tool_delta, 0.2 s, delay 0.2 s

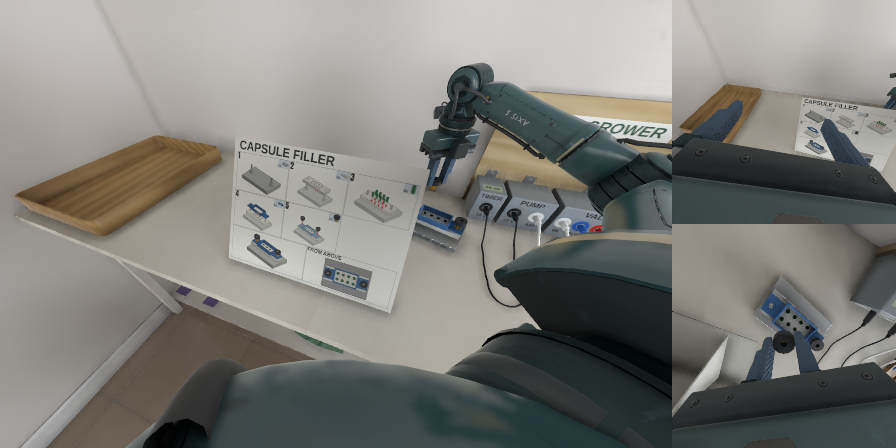R 252 307 488, 0 100 0, 96 0 28, 28. L -325 -31 186, 5 35 94, 95 26 -15, 110. Base. Head -26 43. Camera 1329, 0 69 73, 100 0 0

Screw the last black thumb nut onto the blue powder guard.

R500500500500500501495 L501500500500500500500 B499507561
